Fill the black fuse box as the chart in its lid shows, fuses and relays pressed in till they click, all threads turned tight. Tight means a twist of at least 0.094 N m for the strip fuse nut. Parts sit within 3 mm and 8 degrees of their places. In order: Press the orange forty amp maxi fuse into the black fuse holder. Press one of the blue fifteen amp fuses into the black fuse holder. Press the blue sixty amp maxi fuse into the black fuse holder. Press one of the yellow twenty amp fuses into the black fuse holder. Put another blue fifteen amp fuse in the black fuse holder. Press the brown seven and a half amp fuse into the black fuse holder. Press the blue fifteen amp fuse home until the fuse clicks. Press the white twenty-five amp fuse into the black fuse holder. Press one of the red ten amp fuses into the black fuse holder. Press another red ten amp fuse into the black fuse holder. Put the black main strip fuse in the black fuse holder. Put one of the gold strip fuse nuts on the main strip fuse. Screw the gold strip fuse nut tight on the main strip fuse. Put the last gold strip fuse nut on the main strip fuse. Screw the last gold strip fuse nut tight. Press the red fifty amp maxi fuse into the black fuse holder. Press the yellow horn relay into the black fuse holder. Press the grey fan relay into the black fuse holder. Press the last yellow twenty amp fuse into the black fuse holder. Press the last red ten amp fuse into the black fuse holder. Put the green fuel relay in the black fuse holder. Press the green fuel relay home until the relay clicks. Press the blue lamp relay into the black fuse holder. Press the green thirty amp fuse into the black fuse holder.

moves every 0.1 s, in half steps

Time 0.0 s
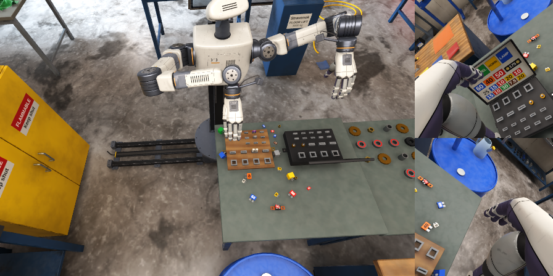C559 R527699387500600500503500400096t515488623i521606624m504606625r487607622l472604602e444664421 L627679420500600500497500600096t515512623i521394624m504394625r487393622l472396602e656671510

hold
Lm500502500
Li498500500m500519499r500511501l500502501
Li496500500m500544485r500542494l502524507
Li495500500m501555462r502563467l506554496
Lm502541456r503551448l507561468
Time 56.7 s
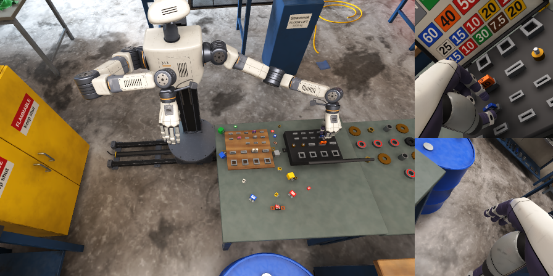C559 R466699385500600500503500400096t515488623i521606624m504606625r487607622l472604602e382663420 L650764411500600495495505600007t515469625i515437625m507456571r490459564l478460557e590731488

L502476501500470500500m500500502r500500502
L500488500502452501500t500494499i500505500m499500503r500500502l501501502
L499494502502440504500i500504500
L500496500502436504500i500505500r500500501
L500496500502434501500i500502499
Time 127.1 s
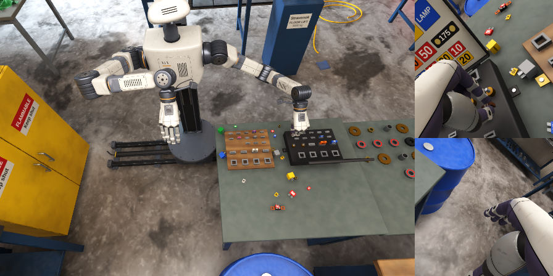C559 R466699385500600500503500400096t515488623i521606624m504606625r487607622l472604602e382663420 L608758411500600496494504600000t515462623i517446625m506455563r490458556l478458551e584743507

L609484541
L594504537500500500500
L557530522
L519546505
L500536500
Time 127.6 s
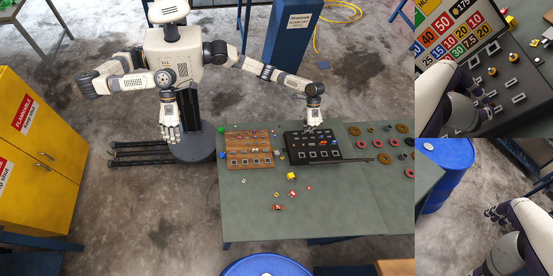C559 R466699385500600500503500400096t515488623i521606624m504606625r487607622l472604602e382663420 L628763418499600495494505600000t515462623i517446625m506455563r490458556l478458551e585742508

hold
hold
hold
L500508500497498500500
L500516500
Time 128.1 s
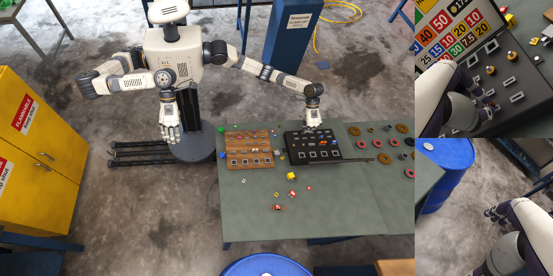C559 R466699385500600500503500400096t515488623i521606624m504606625r487607622l472604602e382663420 L627764419500600494493506600000t515462623i517446625m506455563r490458556l478458551e584743508

L502518501
L502514501
L500512500
hold
hold
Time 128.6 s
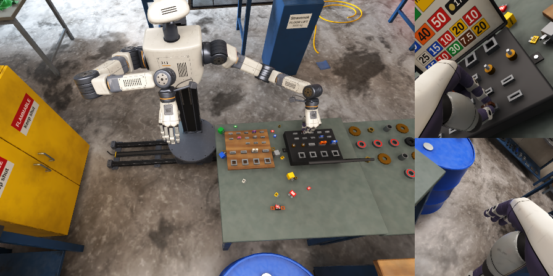C559 R465699385500600500503500400096t515488623i521606624m504606625r487607622l472604602e382663420 L627766418500600493493507600000t515461623i517446625m506455563r490458556l478458551e583744508

L506512502t502488496i502514494r500499500
L510514503t502487495i502516493
L509514502502498501500t502486495i503516493
hold
L499514502
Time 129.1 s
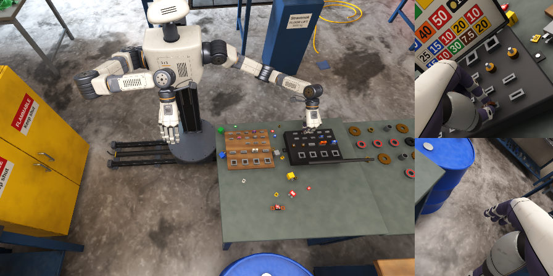C559 R465699385500600500503500400096t515488623i521606624m504606625r487607622l472604602e382663420 L628766419500600493493507599000t516461623i516447625m506455563r490457556l478458551e583744508

L493514502
L493512502
L496512502
hold
hold
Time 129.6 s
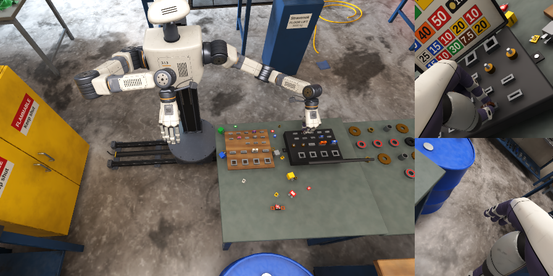C559 R465699385500600500503500400096t515488623i521606624m504606625r487607622l472604602e382663420 L628766419500600493492507599000t515461623i516446625m506455563r490457556l478458551e583744509

L499506502
L500500500500502500500t502491497i502511496
Lt501497499i501504499
L500500500500500500500t500501500i500499500
Lt499503500i499497500
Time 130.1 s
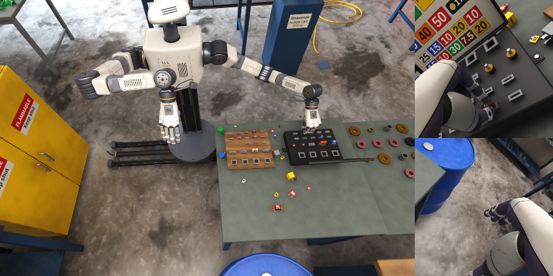C559 R466699385500600500503500400096t515488623i521606624m504606625r487607622l472604602e382663420 L628766419500600493493507599000t515463624i516445626m506455563r490457556l478458551e583744509

L500502500t500505500i499495500
hold
Lt500502500i499496500m500500502r500501502l500501501
Lt500501501i500497500m500502504r500503503l500501504
L500496500t500501501m500501507r500502506l500501503
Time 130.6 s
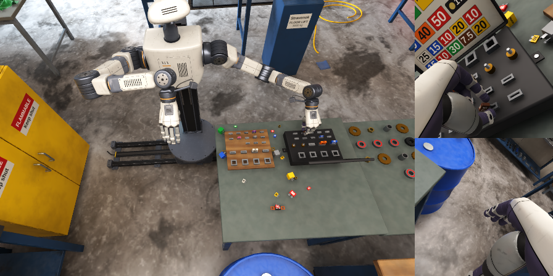C559 R466699385500600500503500400096t515488623i521606624m504606625r487607622l472604602e382663420 L628766419500600493493507600004t515467624i516439625m507456566r490459559l478459553e583744509

L500484500500496500500t500502501i500498500m500500505r500500504l501501505
L500472500499490502500m500499504r500500503l500500503
L500476500497472503500t500501500m500500502r500500502l500500503
L500486500495454503500t500494500i500505500m500501504r500501504l500501503
L499494502493442505500
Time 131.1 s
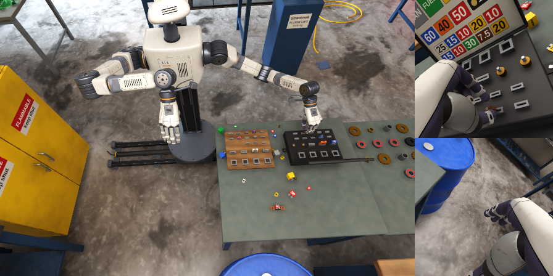C559 R466699385500600500503500400096t515488623i521606624m504606625r487607622l472604602e382663420 L628761419500600490468509594002t515466625i516440626m507457573r490460565l478461559e582746510

L500496503495436506500i500505500
L500496503495434506500t501496499i501504499
L500494500494436508500t501492497i501508497m500500498r500500498l501500499
L500494500494438508500t500500499i500501500m499500500r499500500l501500500
L500496500494436511500t500502501r500500501
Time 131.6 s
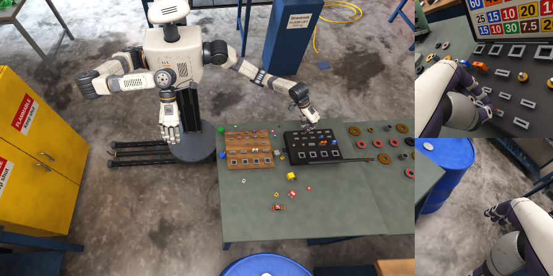C559 R466699385500600500503500400096t515488623i521606624m504606625r487607622l472604602e382663420 L628760419501599485420510560000t515460623i516446625m506457573r490460565l479461559e577752508

L499494502494434511500l500500501
L499496502494436511500t500501501m500500501
L500496500495438512500
L500496500495442512500
L500502500498454509500
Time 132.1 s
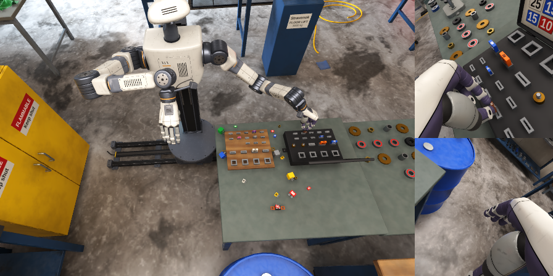C559 R466699385500600500503500400096t515488623i521606624m504606625r487607622l472604602e382663420 L628759419501598479400502507000t515462625i516444625m506457574r490460566l479461560e575755498

L500508500498470506500
L502506501497484503500
hold
L500502500
hold
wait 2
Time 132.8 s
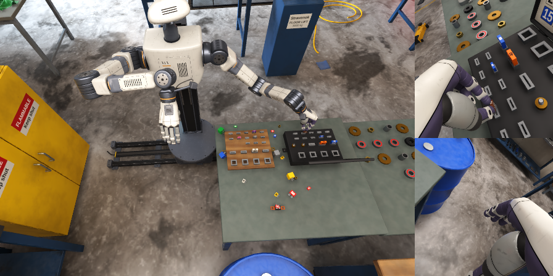C559 R466699385500600500503500400096t515488623i521606624m504606625r487607622l472604602e382663420 L628760419501598479400500497000t515462625i516444625m506457574r490460566l479461560e574756494

L500514500503502500500
L501528498504502501500
L501534498
L501530498503500503500
L497536497506502505500
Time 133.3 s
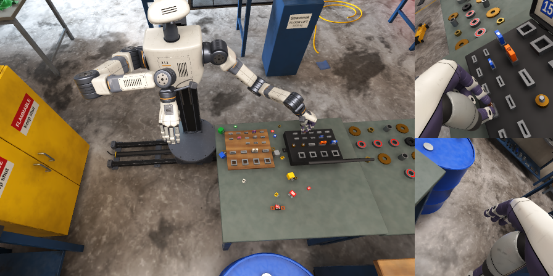C559 R465698386500600500503500400096t515488623i521606624m504606625r487607622l472604602e382663420 L628764419501598480400500497000t515463625i516443626m506457574r490460566l479461560e573757495

L497544497508502506500
L497546497
hold
Li501505499
Lt500493498i501505499
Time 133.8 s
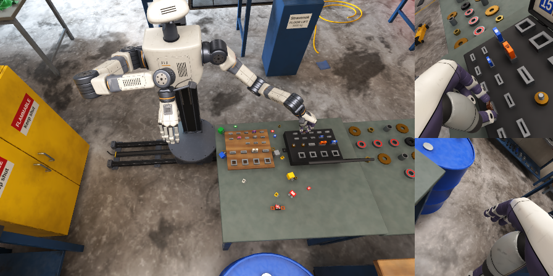C559 R465699386500600500503500400096t515488623i521606624m504606625r487607622l472604602e382663420 L628765419500598482400500498005t515469626i516440626m506457574r490460566l479461560e573757494

Lt500491498i501506499
Lt500489497i500507499
L500534497503500505500t500488497
Lt500486496i501508498
Lt500485496
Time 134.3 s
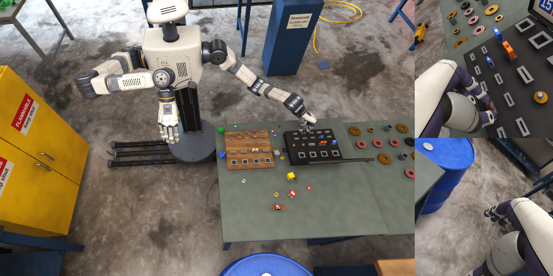C559 R465698386500600500503500400096t515488623i521606624m504606625r487607622l472604602e382663420 L628765419500598482400500498005t515469626i515441627m506457574r490460566l479461560e573757494

L500526497502500504500t500484496i501509497
L500508500499500502500t501483496i502510497
L501486498497500497500t501483495
L501466498t501483494i502511496e514488499
L500460500t501486495i501511496
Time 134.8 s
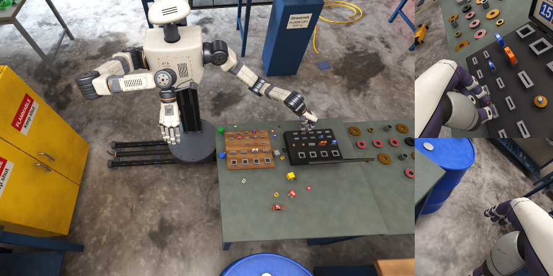C559 R466699385500600500503500400096t515488623i521606624m504606625r487607622l472604602e382663420 L628760419501598480400501498000t515461624i516440627m506457574r490460566l479461560e574756494

L499474502i501513496
Lt501489496i502514495
Li502515495
Li502516495
Li503516494
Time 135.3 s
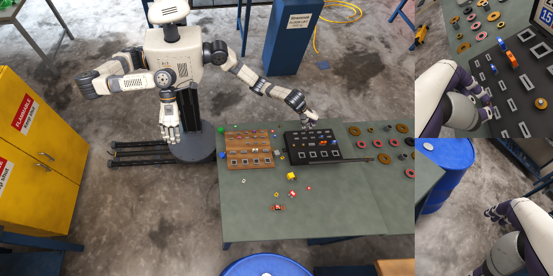C559 R466699385500600500503500400096t515488623i521606624m504606625r487607622l472604602e382663420 L628759419501598480400500498000t515461624i515440627m506457574r490460566l479461560e575755494

Lt501489497i503517494
L497500500i503517494
L483500496500504500500t501489497i503518494
L466502490500508500500i503518493
L453502487500510500500t501488496i503518493
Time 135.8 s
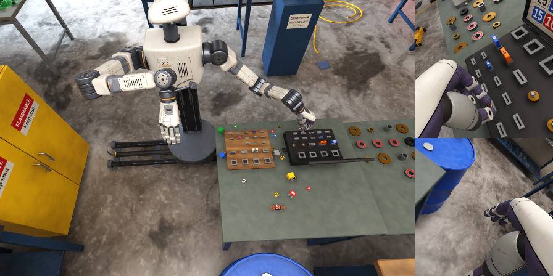C559 R466699385500600500503500400096t515488623i521606624m504606625r487607622l472604602e382663420 L623759417500598480400501501000t515464625i516442626m506457574r490460566l479461560e574756494

L445500485500512500500
L440500484500514500500i503518493
L440500484502514501500t501486495
L442500485502514501500i503518493
L443500484499514502500e493506499
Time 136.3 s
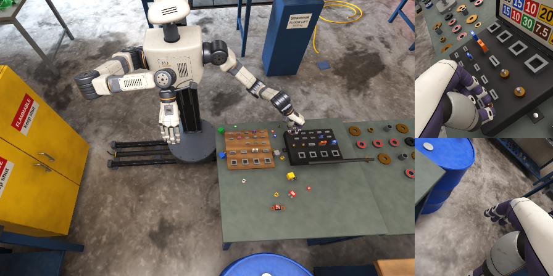C559 R466699385500600500503500400096t515488623i521606624m504606625r487607622l472604602e382663420 L607759413498598481401500514000t515464625i518442626m506457574r490460566l479461560e571759493

L443502484499512502500t500485495i502519492e492506501
L443506484500512500500
L451518487500512500500i502520492
L464532491500508500500
L481544495500504500500t501484494
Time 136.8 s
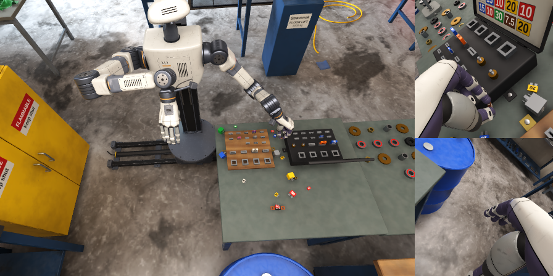C559 R465699385500600500503500400096t515488623i521606624m504606625r487607622l472604602e382663420 L595763409496598481403501523000t515464625i516442626m506457574r490460566l479461560e568762494

L493550499
L500550500i503521491
L500546500
L500534500t500484494
L500524500t501489495i499518491
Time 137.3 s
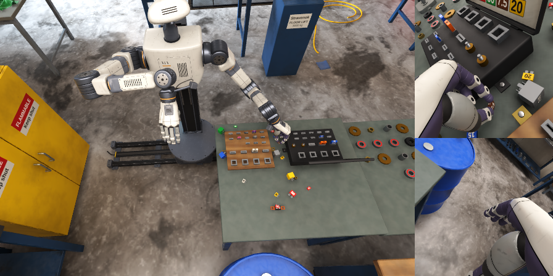C559 R466699385500600500503500400096t515488623i521606624m504606625r487607622l472604602e382663420 L594775409496598481403501523000t512462624i521443626m506457574r490460566l479461560e563765498

L500514500t503497496i496509491
Lt505498496i496506492
Lt504497497i498504495
Lt502496498i497502498
Lt501497499i497501499
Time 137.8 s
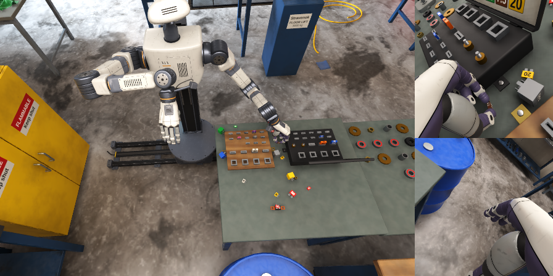C559 R466699385500600500503500400096t515488623i521606624m504606625r487607622l472604602e382663420 L594776409496598481403501523003t516467622i516442622m506457575r490460566l479461560e562766499

L500498500t500498500i496500500
L500488500t500499500i496499500
L500474500t500501501i496498501
L500468500t499502501i495497501e516488490
L500468500t499504502i497496502
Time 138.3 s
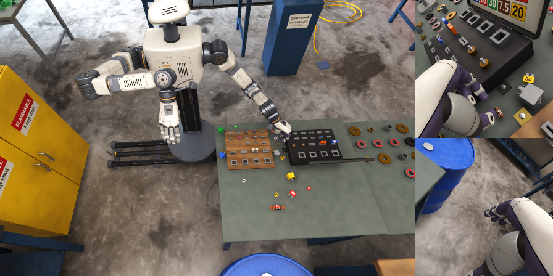C559 R466699385500600500503500400096t515488623i521606624m504606625r487607622l472604602e382663420 L594771409496598481403501523006t516468623i515438624m506457575r490460566l479461560e564764498

L500480500t499505501i499496501
Lt499504501i499497501
L500500500i500497501
hold
Li500499500
B500498493
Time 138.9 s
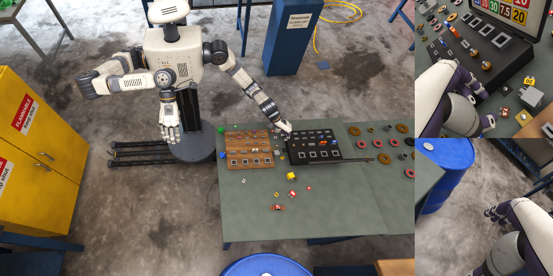C559 R465699385500600500503500400096t515488623i521606624m504606625r487607622l472604602e382663420 L594769409496598481403501523013t515473624i515434626m506457575r490460566l479461560e565764497

B500493481
B500487466
B500482452
B501477440
B503474433
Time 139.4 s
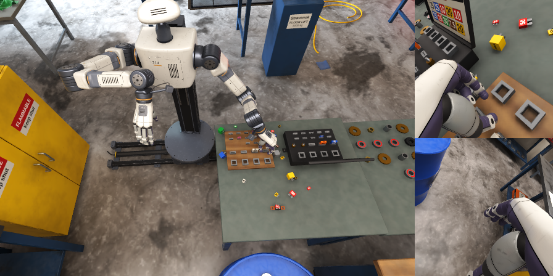C559 R435699385500600500486500401096t515488623i521606624m504606625r487607622l472604602e362663431 L566769388493598482408500539013t515473624i515434625m506457575r490460566l479461560e554764482

B504473428
B505473427
B506473427
B507475432
B508479440
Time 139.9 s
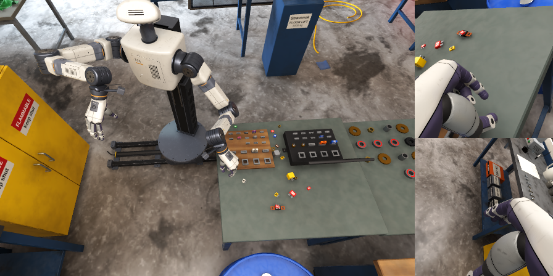C559 R386699393500600500461500408096t515488623i521606624m504606625r487607622l472604602e328663457 L514769361489598484421501562013t515473624i515434625m506457575r490460566l479461560e527764455

L503500500 B508484450
B506488463
B503492477
hold
hold
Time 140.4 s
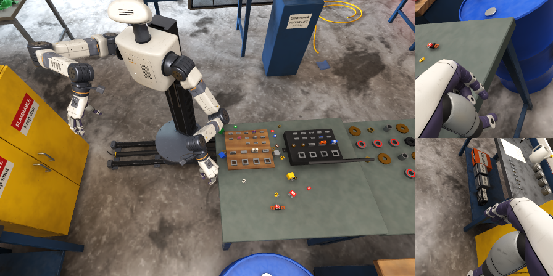C559 R370699398500600500452500412096t515488623i521606624m504606625r487607622l472604602e316663470 L493769354487598485428501569013t515473624i515434625m506457575r490460566l479461560e512764444

hold
hold
hold
hold
hold
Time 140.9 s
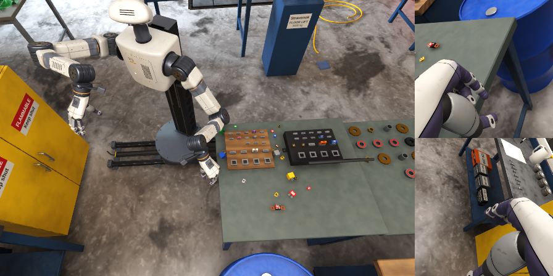C559 R370699398500600500452500412096t515488623i521606624m504606625r487607622l472604602e316663469 L494769354487598485428501569013t515473624i515434625m506457575r490460566l479461560e513764444

hold
hold
hold
L517498498500490497500t500495500i500505500
L539496496497478495500
